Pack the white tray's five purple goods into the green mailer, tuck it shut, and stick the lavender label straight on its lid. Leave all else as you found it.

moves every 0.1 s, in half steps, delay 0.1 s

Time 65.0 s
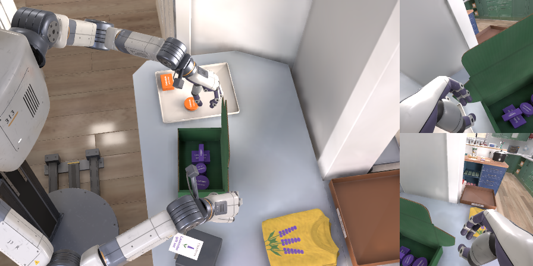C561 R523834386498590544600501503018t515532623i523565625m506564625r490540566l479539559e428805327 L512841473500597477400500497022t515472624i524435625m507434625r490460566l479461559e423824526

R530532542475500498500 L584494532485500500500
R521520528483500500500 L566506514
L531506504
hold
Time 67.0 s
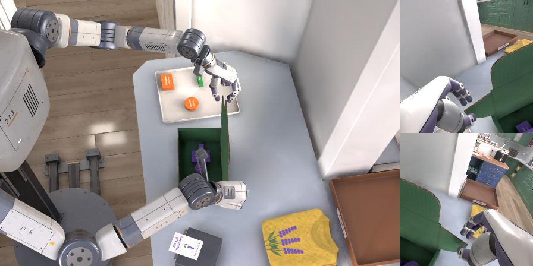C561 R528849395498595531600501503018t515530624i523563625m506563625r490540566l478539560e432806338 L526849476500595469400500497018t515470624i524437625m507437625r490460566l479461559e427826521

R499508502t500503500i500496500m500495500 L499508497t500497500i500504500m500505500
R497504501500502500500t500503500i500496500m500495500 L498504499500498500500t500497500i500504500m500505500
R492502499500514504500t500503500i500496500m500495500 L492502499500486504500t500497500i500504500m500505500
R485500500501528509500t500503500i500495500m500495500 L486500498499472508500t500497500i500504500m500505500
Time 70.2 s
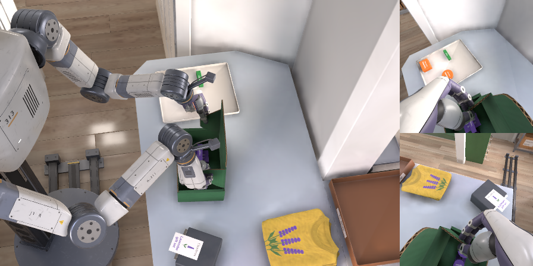C561 R512851411537581545507546411003t516535625i523553625m506554625r490542556l478541551e432814357 L510851460539581457498454411004t515465625i524447625m507446625r490457556l478459551e424842484

R500500506
hold
R494504504502496494500e495502485 L492506493499504491500
R484510502500492489500e488508471 L478514491506504479500
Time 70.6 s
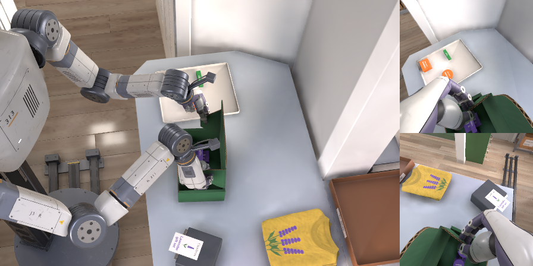C561 R512851411537581545508546411003t516535625i523553625m507554625r490542556l478541551e432814356 L510851459540581457497454411004t515465625i524447625m507446626r490457556l478459551e423842484

R474514500499492482500t500513495m499495498r500501500 L468520489511506468500
R471516501497492480500 L467522491514506465500
R473518504497494480500 L471524492514508465500
R476518506497494481500 L475526492514508465500
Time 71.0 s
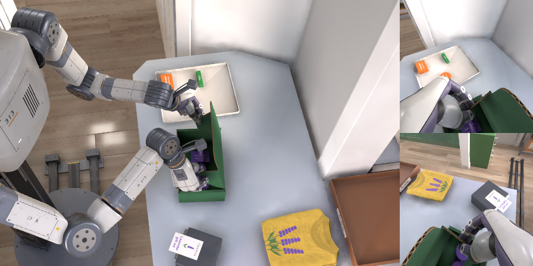C561 R507854410546578543516541410002t514537624i523553625m506554626r490543556l478541551e428818351 L505854459556575464487465407002t516463625i524446625m507446626r490457556l478459551e409845489

R479520504495494481500t503511497 L477530493514506465500t498489496i498507498
R479522504496494479500 L477530493516506466500e433496531
R481522503496496479500 L477532493516504466500e441494530
R481524503495496481500 L479534494516504466500
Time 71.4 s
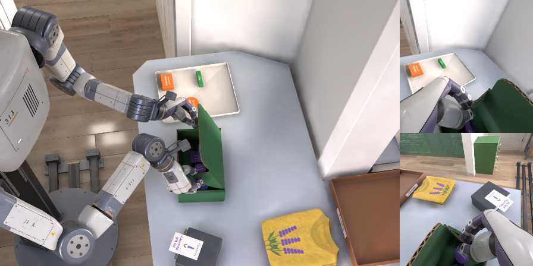C561 R503858410556572541523534409001t515537624i523554625m506553625r490543556l478541551e422822348 L501858459572563471479480404001t517462624i524446625m507447626r490457556l478459551e396845495

R483524500493496480500 L480536496516504466500
R484526496493496480500e481514484 L482538501518502466500
R486526492495498481500e475518488 L485538505518500466500
R489528491495498481500t503510497i499493498e464526494 L486540507517500468500t496491497i498508497m499504498
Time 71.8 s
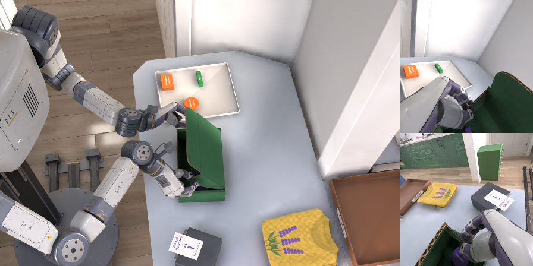C561 R501863409565566538528527408001t515538624i523554625m506553625r490543556l478541551e418826345 L498863460585548477476496403000t517462624i523446625m507448625r490457556l478459551e388844497

R492522493495498485500e466526499 L491532505512502475500
R495512496 L497522503
hold
R502500501500500500500
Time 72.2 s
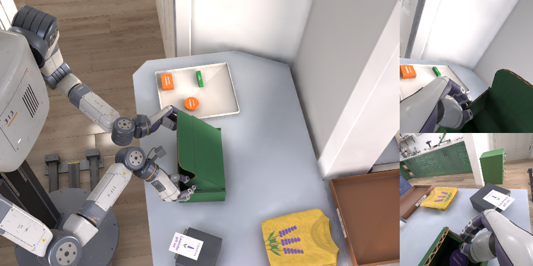C561 R499865407569562537530522407000t514538624i523552625m506553626r490543556l478541551e414829345 L497866461590539479476504403000t516462624i523447625m506448625r490457556l478459551e386843498

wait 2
Rt503507498i499496499m500497499
R502500501t501502500i500499500m500499500
Rt500499500i500501500m500501500
Rt500497500i500503500m500503500
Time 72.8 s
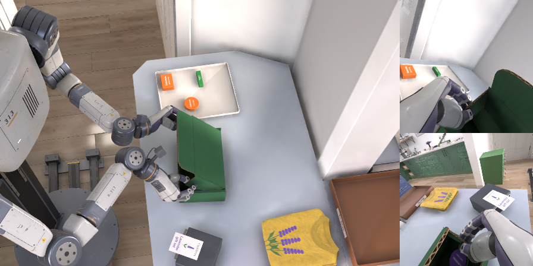C561 R499865407569562537530522407002t514536625i524553625m506554626r490543556l478541551e414829345 L497866461590539479476504403000t516462624i523447625m506448625r490457556l478459551e386843498

Rt500495499i500506499m500507499
Rt501491500i501512500m500511499r500498504l501498503 L503508499502500501500
Rt501494500i500513500m500508499r500499504l501498505
Ri500508501r500500505l500499504 Lt496491497m500503499
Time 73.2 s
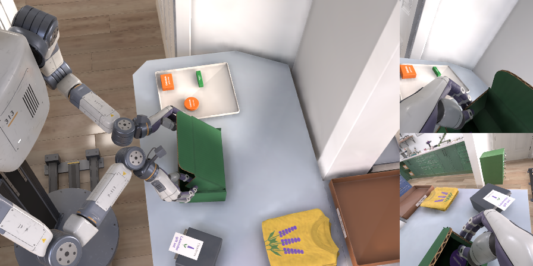C561 R500865407569562538530522407020t515529624i524564625m506564625r490541559l479540554e414829345 L497866461590539480476504403000t516462624i523447625m506448625r490457556l478459551e386843498

R501502498i500501500r500499505l500500502
Ri500498500r500499505l500500502
Rr500498503
Rr500500502
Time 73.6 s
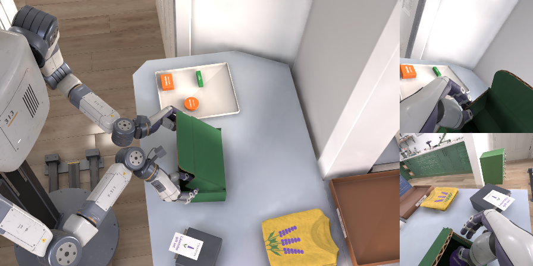C561 R499865407569562537530522407022t515528624i524565625m506565625r490540565l478539557e414829345 L497866461590539480476504403000t515462624i523447625m507448625r490457556l478459551e386843498

Rl501500502
R501500498
R494498498
R474486496l500500501
R457476494500498500500
R466468488495490502500
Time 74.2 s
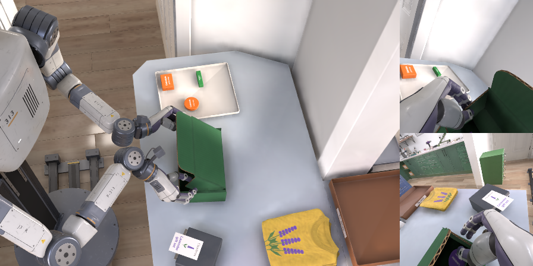C561 R496864407569562538530522407022t515528624i524565625m506565625r490540566l479539559e412830343 L497866461590539480476504403000t515462624i523447625m507449625r490457556l478459551e386843498

R491468485490482504500
R522466479484474507500e524464456
R538466476482468508500e532452453
R545464475482464508500e535446451
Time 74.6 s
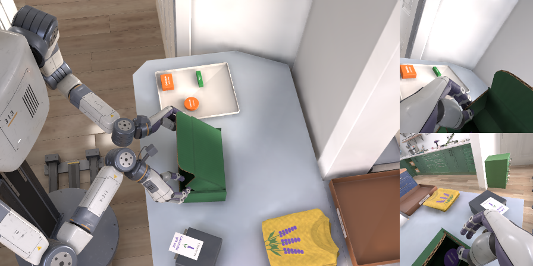C561 R495857404562567541541517411022t515528624i524565625m506565625r490540566l478539559e415824335 L497866461590539480476504403000t515462624i523447625m507449625r490457556l478459551e386843498

R546466476481462510500
R543464479479462509500
R541464484480462507500t500504500i500496500m500496500
R535464493480464507500
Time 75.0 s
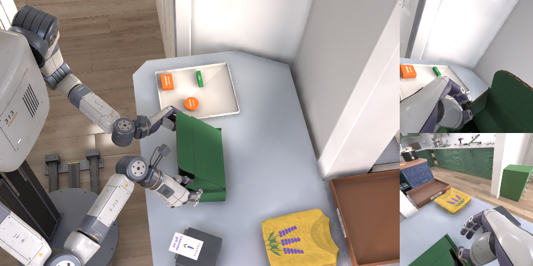C561 R503851399547576545562508422022t515529624i524565625m506565625r490540566l478539559e420814327 L497866461590539480476504403000t515462624i523447625m507449625r490457556l478459551e386843498

R529462503482464508500t500504500i500496500m500496500
R520460515481462510500t500504500i500496500m500495500e537444489
R514462523479462509500i500496500e538444496 Li499508497m500502499
R508460533480464507500t500499500i500501500m501500500e538448507
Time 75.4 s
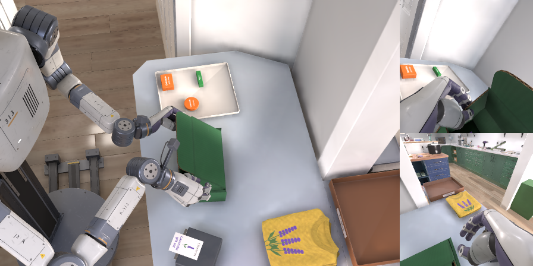C561 R507844400531584545579503439011t515534624i524560625m506559625r490540566l478539559e427804325 L497866461590539480476504403000t515462624i523447625m507449625r490457556l478459551e386843498

R503460540480464507500t500507498i499496499m500497499r500500499
R499460545481464510500t500501500i499500500m501500500r500500501
R499460545481464510500t501508498i499495499m500496499r500500499l501500499
R498462549482464508500t501514495i499493498m499493497r500500497l501500497
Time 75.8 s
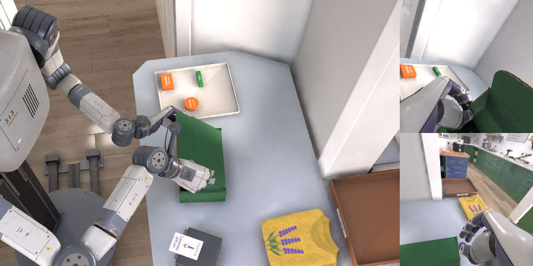C561 R507836408515591539592501460005t515537623i523558625m507557625r490540566l478539559e434795328 L497866461590539480477504403000t515462624i524447625m507448625r490457556l478459551e386843498

R496464548480462507500t502519492i499490496m499490495r500500497
R491470550480462507500t499498501i501501500m500500501r500500501l500500501
R486476550479464509500t500494503i501502501m500503502r500501499l500501500e531456536
R481484553479464509500t499491504i501503502m500505503r500500502l500500502e526462536
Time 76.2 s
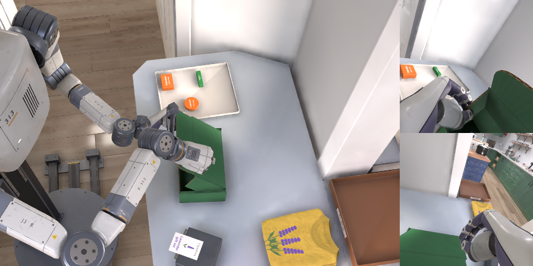C561 R505830417502596528599502484000t516544622i523555624m506553624r490540564l479539558e440787334 L497866461590539480477504403000t515462624i524447625m507448625r490457556l478459551e386843498

R477488551479464509500r500500502e525466540
R472494553482464508500r500500502e520474541
R469498555482464508500t500499500r500500501l500500501
R467502556481462510500
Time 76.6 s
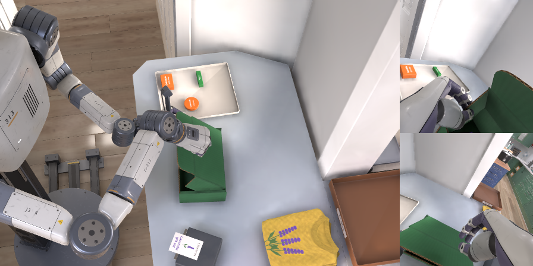C561 R500828427491599514599507508006t515537625i524557626m506557626r490540566l479539559e445781343 L497866461590539480477504403000t515462624i524447625m507448625r490457556l478459551e386843498

R467504556479462509500
R464504557479464509500
R466504551482466508500
R480502533490478504500
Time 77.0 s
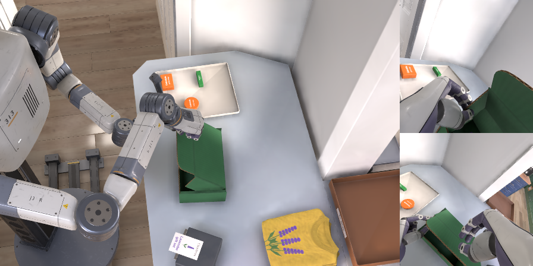C561 R493828437484599497594516531006t515536624i524557626m506557626r490540566l478539559e448778353 L497866461590539480477504403000t515462624i524447625m507448625r490457556l478459551e386843498

hold
R500500500 L501504498
hold
hold
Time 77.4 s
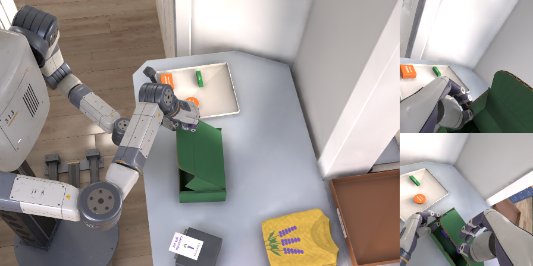C561 R491828439483598493591518537006t515536624i524557626m506557626r490540566l478539559e448777355 L497866461590539480477504403000t515462624i524447625m507448625r490457556l478459551e386843498

hold
hold
R498498499
hold
hold
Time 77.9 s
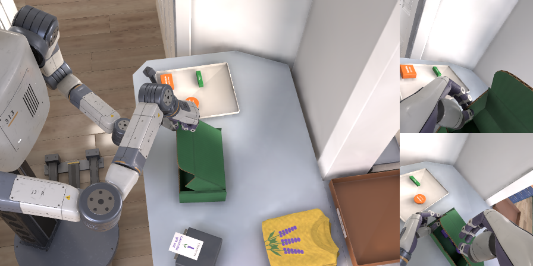C561 R491828439483598493591518536006t515536624i524557626m506557626r490540566l478539559e448777355 L497866461590539480477504403000t515462624i524447625m507448625r490457556l478459551e386843498

hold
R494514498501500496500
R489526496504500491500
R491536496504500489500
R497536497505500487500
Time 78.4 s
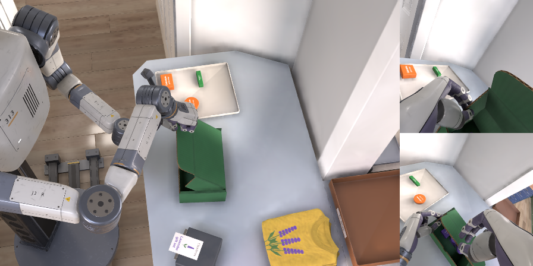C561 R489831439487599495592514537006t515536624i524557626m506557626r490540566l478539559e447780352 L497866461590539480476504403000t515462624i524447625m507448625r490457556l478459551e386843498

R493534497508500480500e491520475
R484530496512500470500
R481528494514500465500
R481532494515500463500
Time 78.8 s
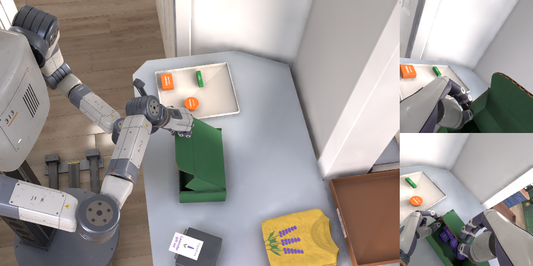C561 R488837439502600501593498537008t515534625i524557626m506557626r490540566l478539559e445785347 L497867461590539480476504403000t515462624i524447625m507448626r490457556l478459551e386843498

R483536495516500461500
R484538496516500461500t500503499
R487540495515500463500t499504499
R491540496515502463500t499505499e466562482
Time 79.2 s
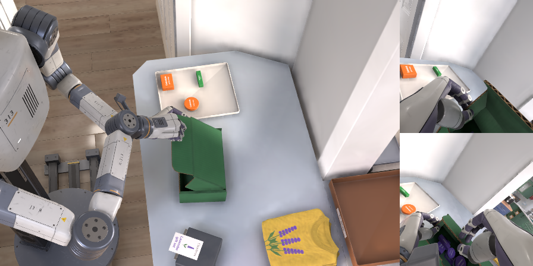C561 R485842439527596511589470536009t515534625i524557626m506557626r490540566l478539559e439796341 L497867461590539480476505403000t514462624i524447625m507448626r490457556l478459551e386843498

R495542496515502463500
R499542497516500461500t499506499 Lt498491497i498508496
R503544497516500461500
R503540499513500467500t500507498m501500499
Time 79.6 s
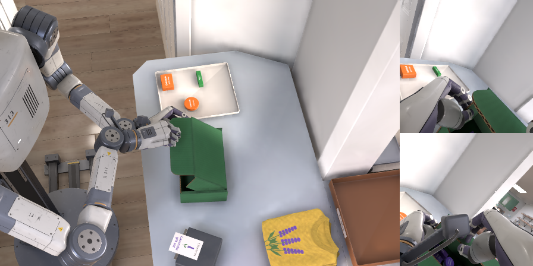C561 R483848438550584520578446531009t514533625i524557626m506558626r490540566l478539559e431808338 L498867461590539480476505403000t515462624i523447625m507448626r490457556l478459551e386843498

R506514500504500489500t501508498 L500496500500500504500
R508486501495500513500 L502490501499500508500
R512464503489500528500t501507498m500498500e537446504 L504486501499500513500
R511462504487500533500t501507498e544436509 L504486500499502513500
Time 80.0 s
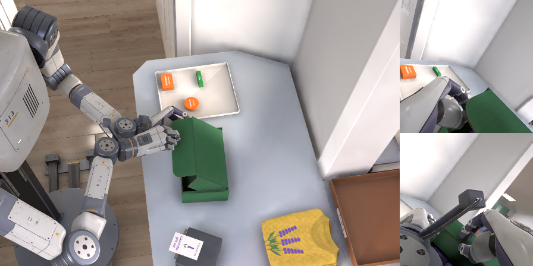C561 R484849438553582522576443530007t514536625i524557626m507559625r490540566l478539559e432808338 L498866461588542480476503403000t515462624i523447625m507448626r490457556l478459551e386843498

R516460504484500534500 L504486500499502513500
R520462504484500534500m499496499 L503486499500500511500
R525460503487500533500 L504486500500500511500
R525462503487500533500t501504499 L504488500500500511500
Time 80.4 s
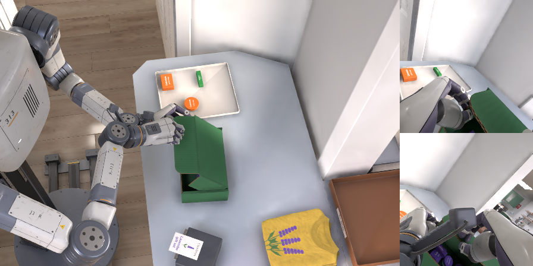C561 R486842439534593513587464535005t514538624i524558626m506558626r490540566l478539559e440795341 L499864461585549480476501403000t515462624i523447625m507448626r490457556l478459551e388844497

R527460502486500535500i499499499 L504490500500502511500
R526464504487500533500i499499499m500498499 L503492499
R518476503492500520500t502503499m500500499 L503494499499500504500
R506490502496500509500m500501500 L501498498499500502500t499491497
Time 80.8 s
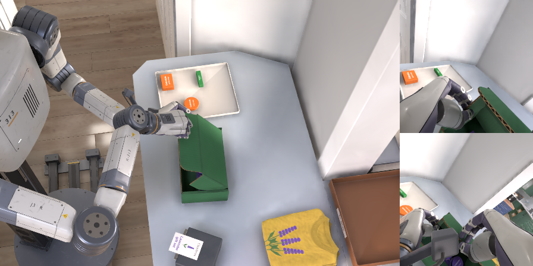C561 R491835439512599505592487537004t515538624i524558625m506556625r490540566l478539559e445785346 L500862461581554479475500403000t515462624i523447625m507448626r490457556l478459551e389844497

Rt502502500
Rt501501500i500498499
Rt500498501
Rt499497501
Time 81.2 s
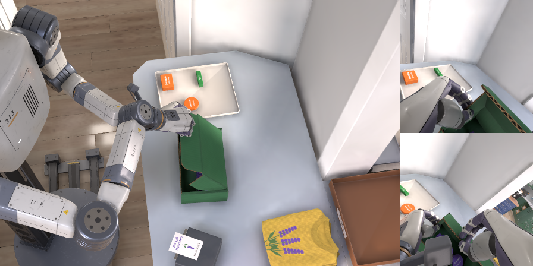C561 R491834439510599504592489537004t516538624i523557625m506557625r490540566l478539559e445784346 L500862461581555479475499403000t515462624i523447625m507448626r490457556l478459551e389844496

Ri500499500
L497498501
Rt500499500
Ri500500501
Ri500501501
hold
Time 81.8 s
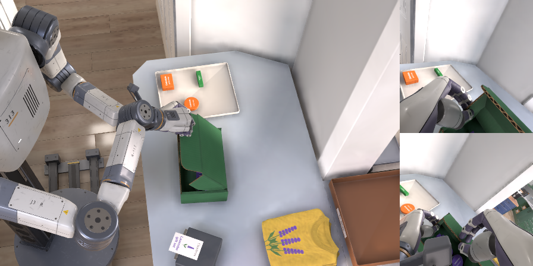C561 R491834439510599504592489537005t515536625i523557626m506557625r490540566l478539559e445784346 L499862461581555479475499403000t515462624i523447625m507448626r490457556l478459551e389844496

hold
Lt500495499i499504499m500501500
Lt500501500i500500501m500501500
Lt500502500i500498500m500498500
Lt500504500i500495500m500496500
Ri501501500 L498500499t500510500i501489500m500486500r500501502l500501501
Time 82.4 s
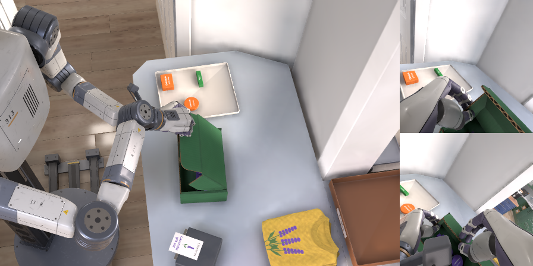C561 R491834439510599504592489537006t515536625i523557626m506557625r490540566l478539559e445784346 L499862461581555479475499403004t515465625i523445625m507446626r490457556l478459551e389844497

Li500490500m500488500r500504504l500502505
Lt500505500r500501505l500501504
Lr500501503l500501503
Lt500499500r500499504l501501504
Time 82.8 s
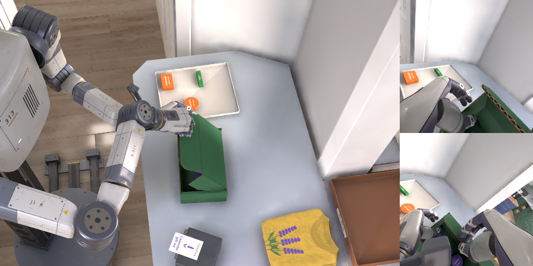C561 R491834439510599504592489537006t515536625i524558626m506557625r490540566l478539559e445784346 L499862461581555479475499403023t515473625i523435625m507435626r490459561l478460555e389844497

Ll501501504
Ri499500500 Lr500499503l501500504
Lr500500502l500500502
L499500502
Lr500501501
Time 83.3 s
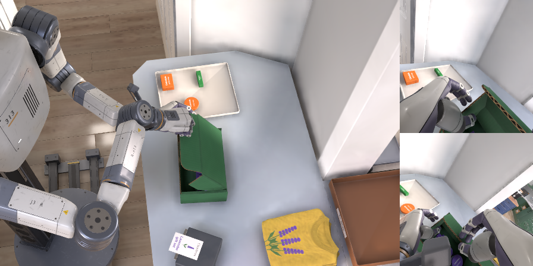C561 R491834439510599504592489537006t515536625i523558626m506557625r490540566l478539559e445784346 L499862461581555479475499403022t515472625i523435625m507434626r490459564l479461559e389844497

L485498500r500501501
L460498499
L449500514499502502500e459484531
L464504542500508506500
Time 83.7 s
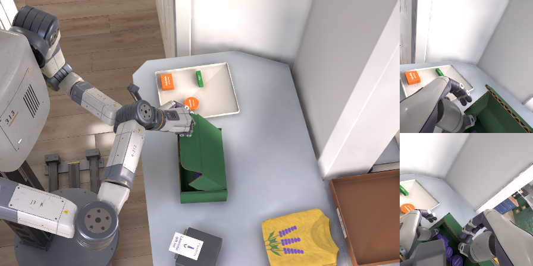C561 R491834439510599504592489537006t515536625i523558626m506557625r490540566l478539559e445784346 L494862461581555479475499403022t515472625i523435625m507434626r490460566l478461560e384843499

R500500500 L495506567499518513500t500511500i500488501m499489500
L521508575497524518500t500523500i500478501m499481500
L539502563497530523500t500533499i500467500m500467499e542452603
L546494536497532525500t500523500i500474499m500473499e564452593
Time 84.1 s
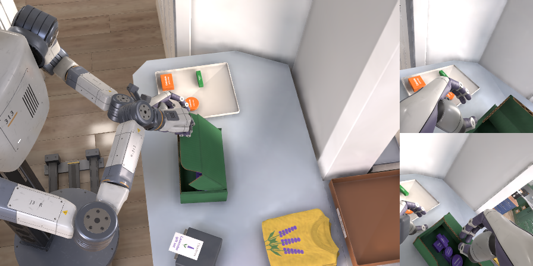C561 R491834439510599504592489537006t515536625i523558626m506557625r490540566l478539559e445784346 L494863473573561469464495407052t515487625i523419626m506420626r490460566l478461560e385835517

L548488515498534527500t500514500
L549488507498534527500t500507499
L549488507498534527500
L550490505495534528500
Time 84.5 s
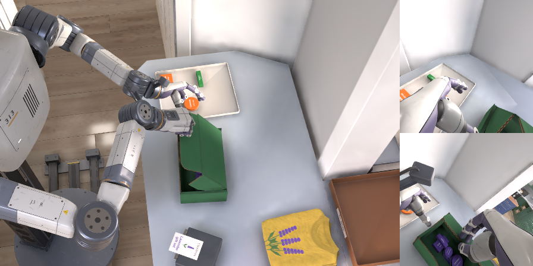C561 R491834439510599504592489537006t515536625i523558626m506557625r490540566l478539559e445784346 L502862476552572454446486417094t515508624i523398625m506398625r490460566l478461560e400825530

L548488504495534528500
L548488504496534526500
L548490504496534526500
Ri501500500 L548490504496534526500
